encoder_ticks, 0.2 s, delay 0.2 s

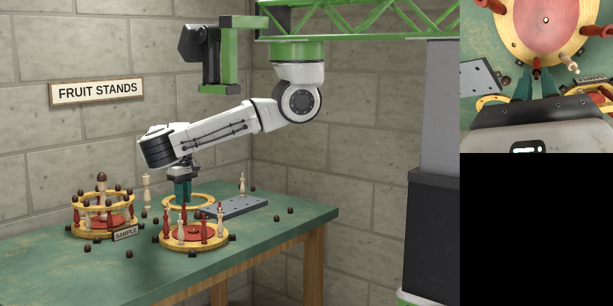R joints -52 71 94 96 -71 -89 -45, 787 -1 112, 0 0 -100, 0 100 0, 22. Torso joints 527. Base. Camera -462 1088 625, 67 -71 -21, -73 -69 -1
1457,2858,3112,3141,1238,1039,1538,22,527,0,0,2048

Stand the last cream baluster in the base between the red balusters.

1464,2875,3090,3154,1219,1016,1527,22,527,0,0,2048
